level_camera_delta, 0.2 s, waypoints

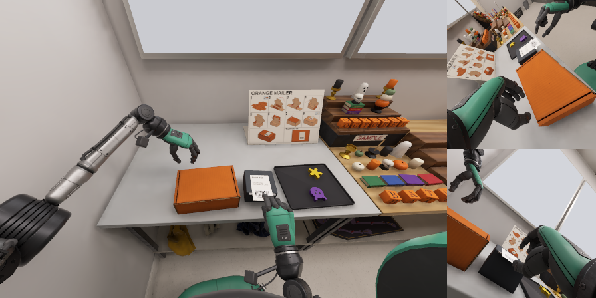R 142 474 245, -4 51 86, -6 -86 51, 17, tips 15 24 124, 15 69 125, 6 43 74, -10 40 66, -22 39 60. L -146 433 401, -2 100 -1, -99 -2 -12, 35, tips 15 -22 124, 21 -72 125, 4 -72 125, -13 -73 122, -28 -75 109. Base. Head -9 40. Camera 1380, 1 68 73, 100 -1 0

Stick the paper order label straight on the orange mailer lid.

R506512492504511502501t499500500i500500500m500500500r500500500l500500500 L501500500500500500501t500500500i500500500m500499500r500500500l500500500 B500500500
